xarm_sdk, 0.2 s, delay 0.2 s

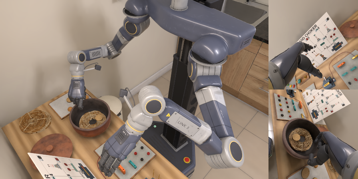R 444 -180 896, 0 0 -100, 59 80 0, 30, tips 16 16 107, 16 78 108, 6 43 73, -10 41 63, -22 40 57. L 492 251 1075, 0 0 -100, -100 0 0, 96, tips 15 12 123, 21 -106 124, 4 -106 125, -13 -107 122, -28 -104 102. Base. Camera 635 554 1713, -40 -58 -71, -81 58 -1
right.set_servo_cartesian([443.7, -180.4, 895.5, -179.9, 0.2, 143.5])
right.set_gripper_position(263)
right.move_thumb(15.8, 15.8, 106.9)
right.move_index(15.9, 77.7, 107.6)
right.move_middle(6.5, 43.2, 73.0)
right.move_ring(-9.9, 41.0, 63.4)
right.move_little(-21.8, 39.9, 57.1)
left.set_servo_cartesian([492.3, 251.1, 1074.9, 179.9, -0.1, -90.0])
left.set_gripper_position(850)
left.move_thumb(15.1, 12.0, 123.1)
left.move_index(21.1, -105.7, 124.2)
left.move_middle(4.0, -106.2, 125.3)
left.move_ring(-12.5, -106.9, 121.5)
left.move_little(-28.1, -104.4, 102.2)
base.move(0.0, 0.0, 0.0)

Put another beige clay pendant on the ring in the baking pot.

right.set_servo_cartesian([464.4, -270.8, 878.7, -180.0, 0.0, 137.2])
right.set_gripper_position(261)
right.move_thumb(15.7, 15.6, 106.8)
right.move_index(16.1, 77.5, 107.1)
right.move_middle(6.5, 43.4, 73.3)
right.move_ring(-9.9, 40.4, 65.9)
right.move_little(-20.8, 39.6, 59.1)
left.set_servo_cartesian([492.0, 251.0, 1075.2, 179.9, 0.0, -90.0])
